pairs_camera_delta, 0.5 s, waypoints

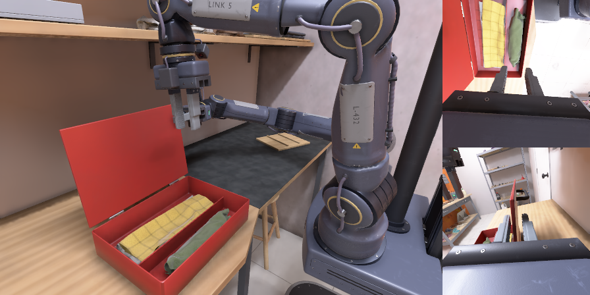R -146 -86 762, -56 30 -77, -82 -9 56, 20. L -71 -51 526, 9 95 30, 82 10 -56, 32. Base. Camera 471, 2 -93 -38

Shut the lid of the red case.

R: position x=+20 y=+4 z=-13 rotation rx=+4.1 ry=-2.1 rz=+5.4 grip=-3 | L: position x=+0 y=+0 z=+0 rotation rx=+0.0 ry=+0.1 rz=-0.1 | base forward=+0 left=+0 turn_left=+0.0
